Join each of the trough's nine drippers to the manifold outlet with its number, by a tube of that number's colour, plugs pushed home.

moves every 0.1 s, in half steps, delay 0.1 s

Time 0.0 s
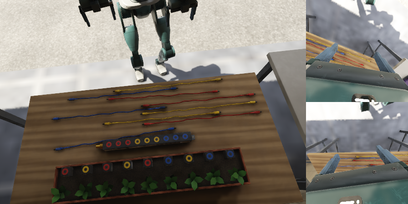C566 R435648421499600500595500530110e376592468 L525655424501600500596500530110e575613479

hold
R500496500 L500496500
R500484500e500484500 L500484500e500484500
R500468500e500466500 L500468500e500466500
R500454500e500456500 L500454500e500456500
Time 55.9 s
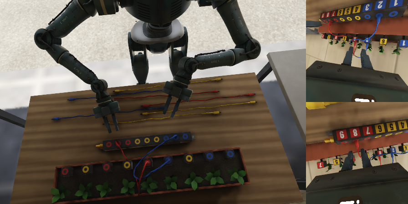C566 R446699305525550417596500529024e377646395 L507673314462550422590500456024e597660383

R496490524502498502500 L512492521500502498500
R494482544505496506500 L525486540504504494500
R498480552511490515500 L534488553509508485500
R502484554514484521500 L538494555514512477500
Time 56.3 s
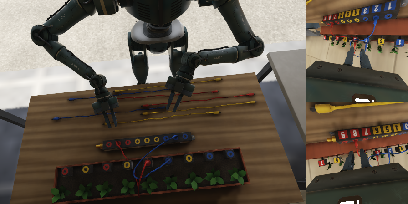C566 R445697311526553419595502532019e375643398 L510671320462553424589498454019e600659385

R506490555518480526500 L540500553518516475500
R508492555518480526500 L540504551518516475500
R508492555518480526500 L544508554518516473500
R510492555518480526500 L546510556518516473500
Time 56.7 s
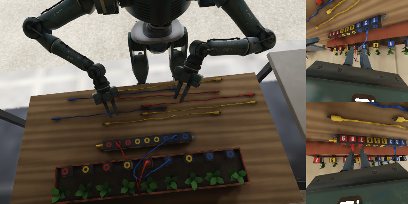C566 R446694324525567431588515546019e372635399 L519671331465568435582488444019e608651387

R512494553518480526500 L548512554518514473500e533460513
R512496553518480528500 L548516554518514473500
R512498553518480528500 L548516554518516475500
R514500553518480526500 L548518552518516475500
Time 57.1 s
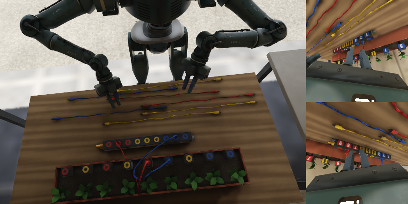C566 R449693336520580444575524561019e371632398 L530674343474582449572481433019e615642390

R514500551520480526500 L550520552518516473500
R512502549520482526500 L550522550518514473500
R512502549518482526500e519508461 L548522548518514475500
R512504547518480526500 L546522548518516475500
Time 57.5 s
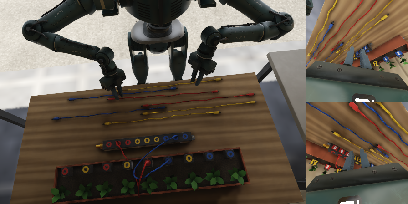C566 R451693347510590458560528575019e374634393 L541679355486592463559478422019e620638394

R511506543518480526500 L546524546518516473500
R511506543518482526500 L543526542518514473500
R509508539518482526500 L541526539518514475500
R507510537518480526500 L541526537518516475500
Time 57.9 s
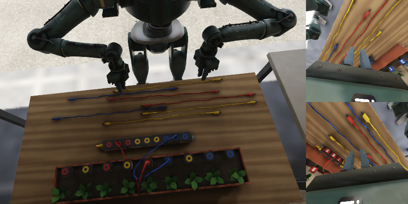C566 R453694357497596471543527586019e380637384 L550684364500597476545479413019e623636397

R505510535518480528500 L539526535516516473500
R506510531518482528500 L537526533516514473500
R504512528518482526500 L536528531518514475500
R502514526518480526500e543502459 L534528527518516475500
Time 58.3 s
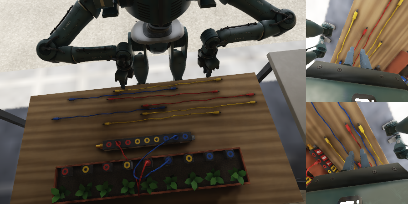C566 R455696364481597483524522595019e389641375 L559690372517598488531483407019e623637397

R500514524518480526500e546486454 L530526525518516473500
R498514520518482526500e548478450 L528526520518514473500e486500477
R497516518518482526500e552474452 L527526518516514475500e484492471
R495518514518482526500e552474456 L525528516516514475500e483492468
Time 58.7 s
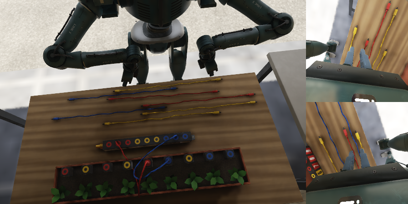C566 R454700369464593492506511599019e399639365 L566696377535594498517491402019e620638394

R491528513516482523500e547482466 L529538516516514477500e482492470
R485538511514486519500e538490475 L531548515514512481500e488490479
R479546506509492511500e521494488 L531554511e498498496
R480546502e502506502 L528550506502502498500
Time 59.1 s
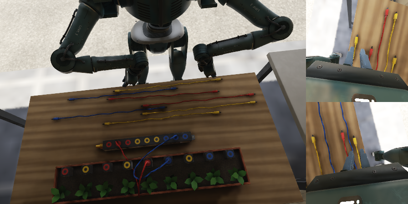C566 R452707371450587497493500600019e409635357 L572705380550587503507500400019e617636388

R486530501e494506505 L518532503
Re496502504
hold
hold
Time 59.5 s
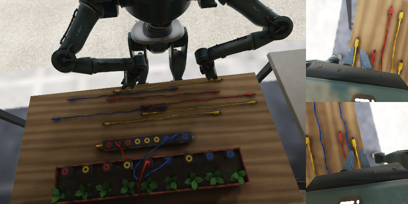C566 R449712371450587497493499600019e409636358 L575711381550587503507500400019e618637390

hold
hold
hold
R502500502
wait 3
R482510495500498500500 L512510503500498500500
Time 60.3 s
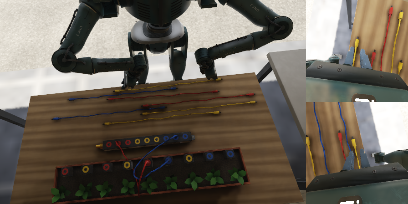C566 R449712372450587497493499600019e409636358 L575711381550587503507500400019e618637390

R465522489500496500500 L524522504500496500500
R461530487498496500500 L528530504500494500500
R467532489500496500500 L524532504
R476530494 L518532503500498500500
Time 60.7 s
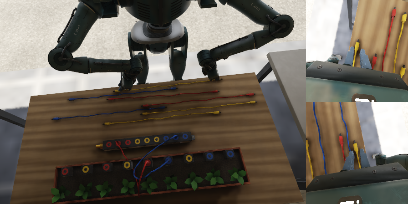C566 R444716370451587496491500600019e404636360 L579715381550587505510500400019e620637393

R486526497 L512526501
R492520497 L506520500
R496514500 L502514500
R498510500 L500508500
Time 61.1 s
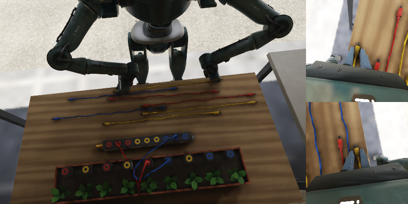C566 R440721369450587496490499599019e402637362 L582720382550587505510500401019e620639395

R498510500500500500500
hold
L500502498500500500500
hold
L500506498
L500508498
L500510498
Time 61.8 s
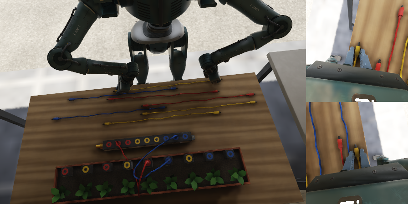C566 R440721369450587495490500599019e402638362 L582721382550586505511500401019e620639395

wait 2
R498506500500500500482 L500506498500500502481
R498502500 L500502498
hold
L500502500
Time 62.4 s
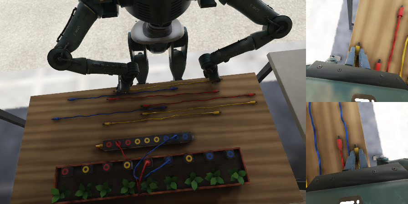C566 R440721369450587495490500599011e402638362 L582721382550587505511500401012e620640395

hold
R500498498 L498498500
R504480496 L494480498
R511456493 L487458493
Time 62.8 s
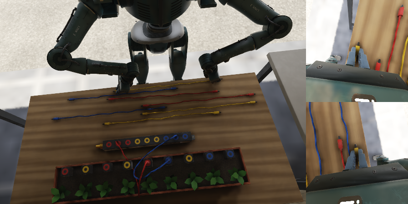C566 R440721369450587495490500599011e402637362 L582721382550587505511500401011e620639395

R518434477497504494500 L473440486496496506500
R521422462491510485500 L464432475491492511500
R520426451488516479500e469448512 L460438469486488519500
R518440447484518477500e464456517 L461452467484486523500
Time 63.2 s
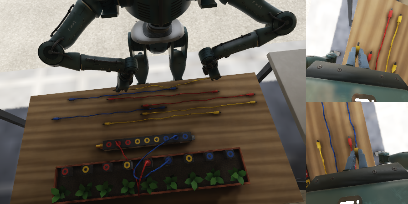C566 R444706363456590493495505600011e399630362 L576707378544590503515496401011e621635394

R519450443484518475500e464464521 L461462465482484525500
R517452437482520472500 L457466460482484525500
R516456431482520472500 L457470456482484525500
R516458427482520472500 L456472454482484527500
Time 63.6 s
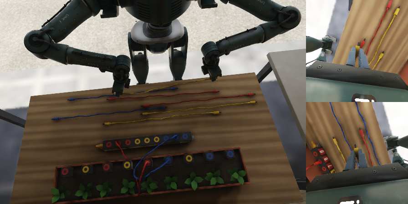C566 R448695350473595487512517598011e392622366 L567699370527596494528487405011e622632395

R516460427484520473500 L458476454482484527500e502490500
R514462425482520472500 L458478452480486524500e500490496
R514466423482518474500 L458480450480486524500
R515470421482518474500 L458482450482484525500
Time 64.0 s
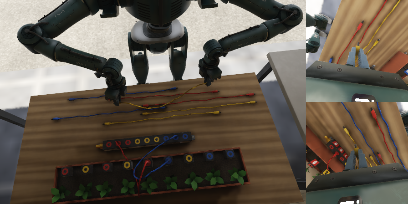C566 R451686333491597477531524592011e387619371 L557693359509598482542480411011e623629394

R515472421482520472500 L458486450482484527500
R514474423482520472500 L458488450480486526500
R514476425482518472500e498496502 L460490451480486524500
R514478425482520472500 L462492451482484525500
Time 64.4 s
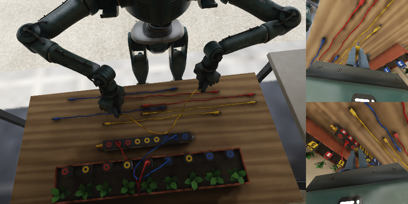C566 R454680316506594465549528583011e386619372 L548690349493595469556478420011e622631393

R512480427482520472500 L462494451482484527500
R512484431482520472500 L464494451480484526500
R514488433482518472500 L468496455480484524500
R513490437482518472500 L470498455482484525500
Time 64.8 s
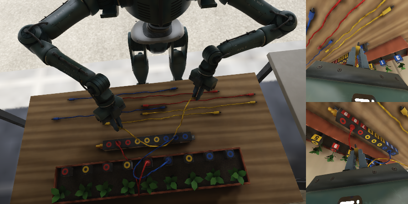C566 R457676300518586452566525570011e387620371 L540689338480587454569479431011e620634392

R511490441482520474500 L472500456482486525500
R511492443482520474500 L473500458480486526500
R513496445482520472500 L475500460480484526500
R510498449482520472500 L477502462482484525500
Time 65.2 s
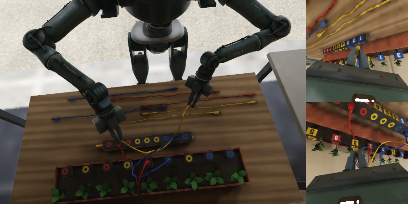C566 R460675287526574438580519556011e388624370 L534689328470575440580485442011e618640392

R510498453482520472500 L479502462480484524500
R510500457482520472500 L481504462480484524500e485538507
R509502461482518474500 L483504464482484525500e483538507
R509504459484518475500 L483506464482486525500
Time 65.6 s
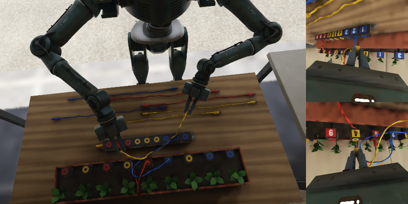C566 R462674277530559425591507542011e391631369 L529689320466559427588494454011e615648394

R512512455489514483500e527530486 L483514460487490517500
R516516455493508491500e534518479 L481518458493494507500
R510512471e523512486 L488512471
hold
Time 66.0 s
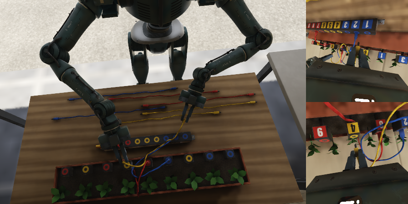C566 R465677267529550419594500534011e396637366 L525692312465550420592500460011e610656393

hold
hold
hold
hold
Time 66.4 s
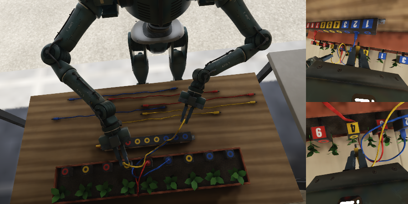C566 R465677267529550418594500534011e397638366 L525692311465550420592500460011e609657393

L498500500
hold
L500500500
hold
R500502498
R502514498
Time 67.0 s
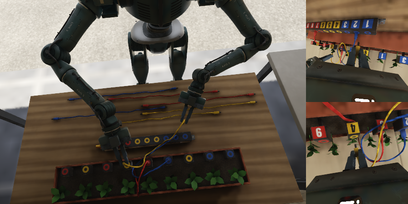C566 R465677267529550418594500534011e397638366 L525692311465550420592500460011e609657393

R504526498
R502524498
R500516500
R500512500
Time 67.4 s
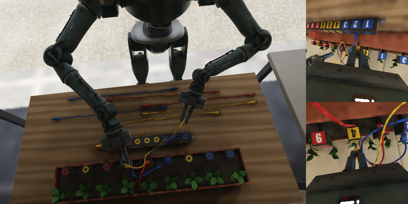C566 R465681267529550418594500534011e399640365 L525692311465550421592500460011e609657393

R500512500
R500512500502500500500
R500508500
hold
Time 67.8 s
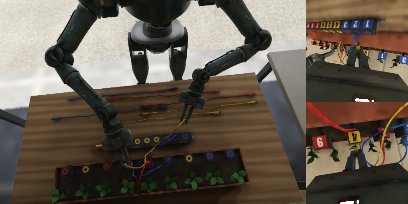C566 R465683267529550419594500534011e399641366 L525692311465550420592500460011e609657393

R500508500
hold
hold
hold
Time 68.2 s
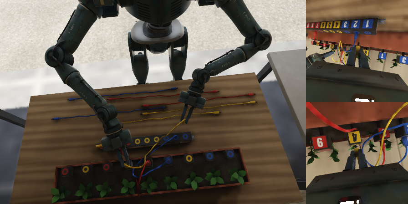C566 R465683267529550418594500534011e399642366 L525692311465550420592500460011e609657393

hold
hold
hold
hold
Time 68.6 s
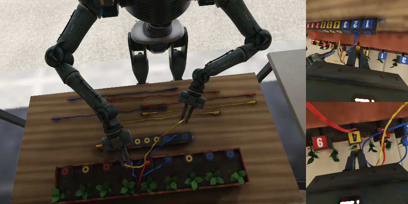C566 R465683267529550418594500534011e399642366 L525692311465550420592500460011e609657393

hold
R500518500504500500500
R500530502506500502500
R500540504508500503500
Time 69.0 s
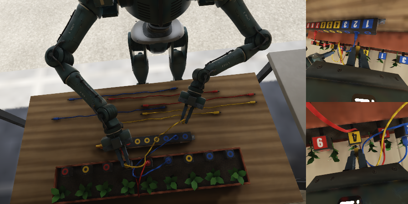C566 R465684267529550419594500534011e399642366 L525692311465550420592500460011e609657393

R500546504512500503500
R498554504
R498560506512500503500
R498560506514500505500
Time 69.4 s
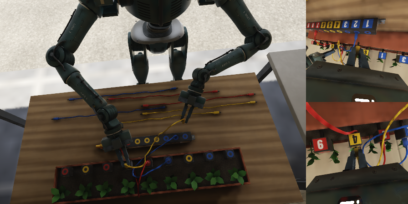C566 R465685267529551419594500534011e400642365 L525692312465549420592500460011e609657393

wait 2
R500546504512500503500
R500532502508500503500
R500518502504500500500
R500506500500500500500
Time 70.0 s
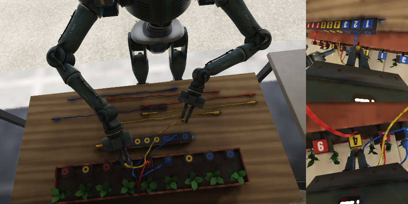C566 R465686267530551419594500534011e400643366 L525692312465550420592500460011e609657393

R502498498498500500500e500494498
R502496498
hold
hold
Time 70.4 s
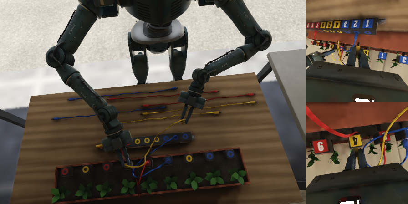C566 R465686267529550419594500534011e399642366 L525692311465550420592500460011e609657393

R500498498500500500513
R500500498
hold
R500502502 L496502500
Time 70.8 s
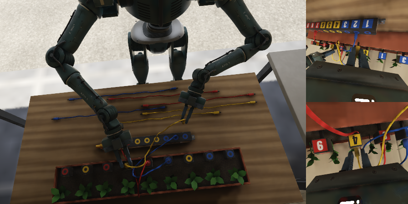C566 R465686267529550419594500534024e399642366 L525692311465550420592500460011e609657393

R497498508 L476500502
R493492517 L452500504
R487486533 L426500502
R482482549 L412502497e433528460
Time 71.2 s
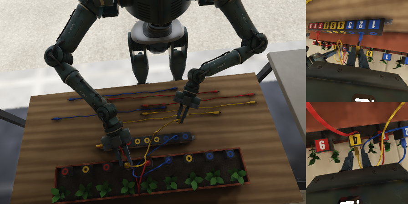C566 R464684269529550419594500534024e398642367 L518692312465550421592500460011e605659391

R475478566 L417504487e431522460
R472476578 L432506478e438516469
R471478586 L450510472e450510476
R469480588 L463514465e460504479
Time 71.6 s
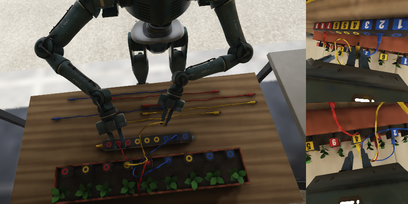C566 R459679285529550419594500534024e387640376 L501693308465550420592500460011e591664383

R467482588 L473516460500500502500e463500481
R469486584 L479518458
R474490572 L483518460
R481492557 L486514469
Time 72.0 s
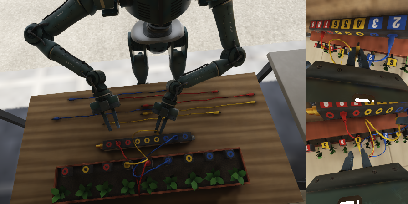C566 R452675303529550419594500534024e376635389 L495697299465549420592500460011e582665378

R489496531 L493508483
hold
hold
L500500500
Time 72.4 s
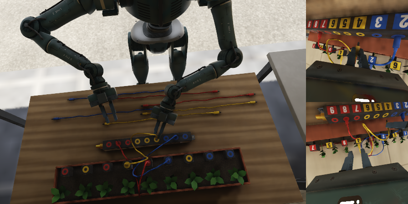C566 R450675309529550419594500534024e373632395 L494698296465549420592500460011e578665377

hold
hold
hold
hold
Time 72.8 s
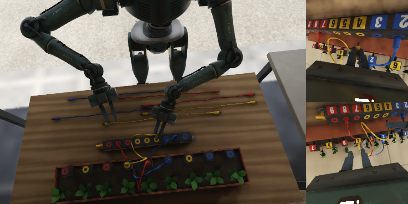C566 R450675309529550419594500534024e373632395 L494698296465549420592500460011e578665377

hold
L500514498
L500528498
L500526500
L500516500
